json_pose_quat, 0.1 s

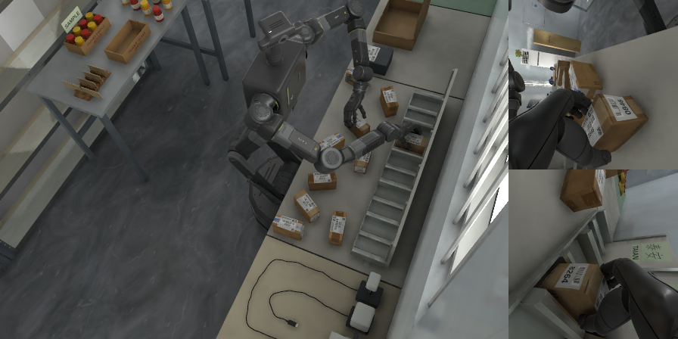R 582 111 78, 58 0 -81, 0 100 0, 53, tips 15 11 124, 21 79 125, 4 79 125, -12 79 122, -27 75 109. L 317 142 69, 48 -29 -82, 52 86 0, 72, tips 15 -3 125, 21 -90 126, 4 -90 125, -12 -90 122, -27 -86 110. Base. Camera 626 -1152 1888, -31 41 -86, 90 42 -12
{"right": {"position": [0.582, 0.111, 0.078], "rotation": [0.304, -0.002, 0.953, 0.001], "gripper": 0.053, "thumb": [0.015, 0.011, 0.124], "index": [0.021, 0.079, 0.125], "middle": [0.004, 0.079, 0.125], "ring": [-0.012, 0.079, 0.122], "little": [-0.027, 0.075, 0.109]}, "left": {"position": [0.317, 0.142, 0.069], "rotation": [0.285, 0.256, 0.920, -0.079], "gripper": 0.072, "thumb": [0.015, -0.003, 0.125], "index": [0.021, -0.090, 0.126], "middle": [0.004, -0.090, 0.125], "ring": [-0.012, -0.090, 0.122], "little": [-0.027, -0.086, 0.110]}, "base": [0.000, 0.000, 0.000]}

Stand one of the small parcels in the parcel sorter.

{"right": {"position": [0.581, 0.112, 0.070], "rotation": [0.305, -0.002, 0.952, 0.001], "gripper": 0.054, "thumb": [0.016, 0.010, 0.124], "index": [0.021, 0.080, 0.126], "middle": [0.004, 0.080, 0.126], "ring": [-0.012, 0.080, 0.122], "little": [-0.027, 0.077, 0.109]}, "left": {"position": [0.317, 0.142, 0.057], "rotation": [0.287, 0.255, 0.920, -0.079], "gripper": 0.066, "thumb": [0.015, -0.005, 0.125], "index": [0.021, -0.086, 0.126], "middle": [0.004, -0.085, 0.125], "ring": [-0.012, -0.085, 0.122], "little": [-0.028, -0.086, 0.109]}}
